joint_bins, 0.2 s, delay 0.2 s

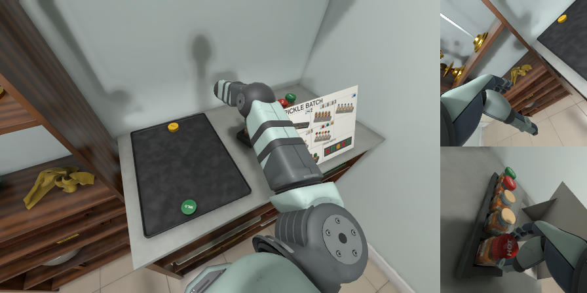R joints 109 25 5 47 70 -37 38, 496 -557 118, 0 1 -100, -46 -89 -1, 49, tips 13 8 105, 20 70 105, 6 70 105, -8 35 48. L joints 170 54 55 138 73 -17 -11, 379 228 321, 0 0 -100, -100 0 0, 81, tips 13 10 103, 18 -89 104, 3 -89 105, -11 -90 102. Torso joints 710. Base. Head -39 49. Camera 116 -50 640, 51 -41 -75, -63 -78 0

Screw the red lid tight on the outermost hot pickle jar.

128 128 128 128 128 128 128 166 128 127 128 128 129 128 127 129 128 128 128 128 128 128 128 128 128 128 128 255 128 128 128 128 128 128 128 128 128 128 128 128 128 128 128 128 128 128
